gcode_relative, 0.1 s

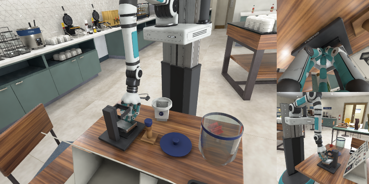R 520 128 803, 37 13 -92, 88 27 39, 11, tips 0 -10 146, 10 -2 147, 8 13 147, -8 13 147, -11 -3 147. Base. Camera 893 718 1347, -54 -69 -48, -75 65 -10

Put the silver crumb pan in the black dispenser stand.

G91 G1 X0.0 Y0.0 Z0.0 A0.0 B0.0 C0.0 S0.0
